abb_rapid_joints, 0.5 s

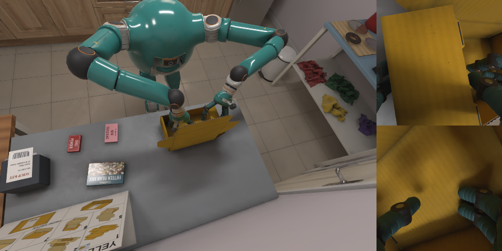R joints 144 56 -108 105 -69 55 13, 518 -37 26, 13 21 -97, -52 -82 -24, 45, tips 0 -32 146, 12 30 146, -12 30 146. L joints 119 82 -79 124 -95 47 -22, 531 94 77, 43 -50 -75, -24 -87 44, 84, tips 0 42 146, 12 -59 147, -12 -58 146. Torso joints 350. Base. Camera 810 -226 798, -35 26 -90, 31 94 15
T_ROB_R: MoveAbsJ [143.5,55.7,-108.2,105.0,-69.3,55.3,12.8], vmax, fine, tool0;
T_ROB_R: g_MoveTo 44.7;
T_ROB_R: Set_thumb [0.0,-31.6,145.9];
T_ROB_R: Set_index [11.5,30.0,146.4];
T_ROB_R: Set_middle [-11.5,30.4,146.4];
T_ROB_L: MoveAbsJ [118.8,82.1,-79.3,124.3,-95.1,46.8,-21.7], vmax, fine, tool0;
T_ROB_L: g_MoveTo 83.6;
T_ROB_L: Set_thumb [0.0,42.4,145.8];
T_ROB_L: Set_index [11.5,-58.9,146.5];
T_ROB_L: Set_middle [-11.5,-57.7,146.5];
Set_torso [349.6];
Set_base [0.0,0.0,0.0];

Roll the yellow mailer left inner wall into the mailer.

T_ROB_R: MoveAbsJ [142.8,55.5,-108.7,105.4,-70.5,53.8,13.6], vmax, fine, tool0;
T_ROB_R: g_MoveTo 47.4;
T_ROB_R: Set_index [11.5,34.2,147.5];
T_ROB_R: Set_middle [-11.5,30.8,148.5];
T_ROB_L: MoveAbsJ [121.7,76.4,-81.5,127.6,-107.8,59.4,-7.7], vmax, fine, tool0;
T_ROB_L: g_MoveTo 60.4;
T_ROB_L: Set_thumb [0.0,29.0,143.3];
T_ROB_L: Set_index [11.5,-40.2,147.1];
T_ROB_L: Set_middle [-11.5,-38.9,147.1];
Set_base [-0.1,-0.1,0.0];
